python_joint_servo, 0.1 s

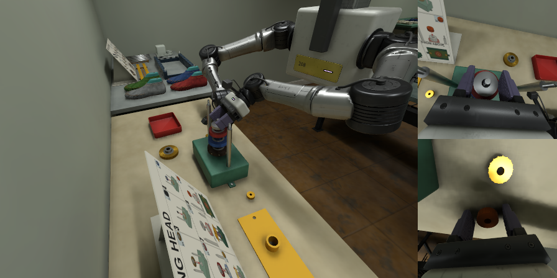R joints 71 42 -99 110 69 -75 -122, 443 -171 17, 0 0 -100, 25 -97 0, 56. L joints 86 22 -99 109 25 -74 -90, 582 -3 210, 82 -17 -54, -20 -98 0, 47. Torso joints 309. Base. Camera 907 492 572, -40 -69 -60, -85 52 -4
right.servo_j([1.244, 0.726, -1.735, 1.926, 1.198, -1.310, -2.124])
right.gripper.move(0.056)
left.servo_j([1.504, 0.381, -1.732, 1.905, 0.435, -1.293, -1.570])
left.gripper.move(0.047)
torso.move(0.309)
base.move(0.000, 0.000, 0.000)

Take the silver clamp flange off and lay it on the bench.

right.servo_j([1.280, 0.742, -1.713, 1.996, 1.166, -1.324, -2.070])
right.gripper.move(0.052)
left.servo_j([1.561, 0.392, -1.701, 1.930, 0.506, -1.314, -1.595])
left.gripper.move(0.037)
torso.move(0.312)
